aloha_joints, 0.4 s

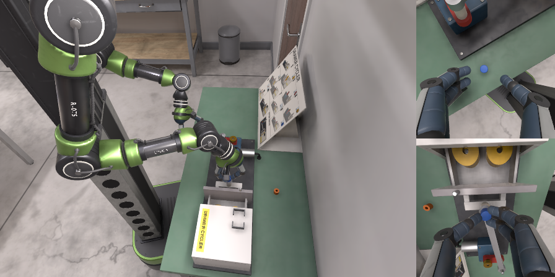R joints -6 -30 117 -16 -51 -153, 325 -219 114, -3 1 -100, -96 26 3, 7, tips 0 -14 144, 12 12 146, -12 7 146. L joints -19 -32 104 43 -81 34, 239 59 60, 32 -32 -89, -80 -59 -8, 52, tips 0 35 145, 12 -34 146, -12 -34 147. Torso joints 824. Base. Camera 224 -687 901, 6 64 -76, 98 -18 -8
[-0.328, -0.550, 1.821, 0.756, -1.405, 0.591, 0.41, 0.000, 0.035, 0.145, 0.012, -0.034, 0.146, -0.012, -0.034, 0.147, -0.098, -0.525, 2.035, -0.284, -0.896, -2.666, 0.05, 0.000, -0.014, 0.144, 0.012, 0.012, 0.146, -0.012, 0.007, 0.146, 0.824, 0.000, 0.000, 0.000]

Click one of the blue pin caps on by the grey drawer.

[-0.329, -0.550, 1.821, 0.755, -1.406, 0.592, 0.41, 0.000, 0.035, 0.145, 0.012, -0.034, 0.146, -0.012, -0.034, 0.147, -0.097, -0.519, 1.998, -0.290, -0.865, -2.655, 0.00, 0.000, 0.007, 0.133, 0.012, -0.008, 0.136, -0.012, -0.008, 0.138, 0.824, 0.000, 0.000, 0.000]
